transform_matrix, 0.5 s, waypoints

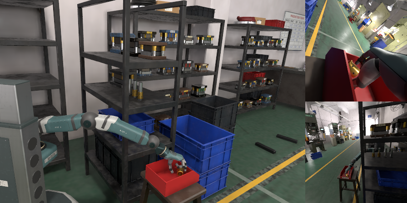R 178 -823 582, 2 -23 -97, 13 -97 23, 39, tips 15 10 125, 15 84 125, 6 44 74. Camera -918 -824 1307, 95 15 -28, 17 -98 5
matrix: 0.991 0.128 0.023 0.178 0.130 -0.965 -0.226 -0.823 -0.007 0.227 -0.974 0.582; gripper: 0.039; thumb: 0.015 0.010 0.125; index: 0.015 0.084 0.125; middle: 0.006 0.044 0.074

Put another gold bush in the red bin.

matrix: 0.899 0.393 -0.191 0.142 0.344 -0.906 -0.245 -0.704 -0.269 0.155 -0.951 0.720; gripper: 0.040; thumb: 0.015 0.009 0.125; index: 0.015 0.085 0.125; middle: 0.006 0.044 0.073
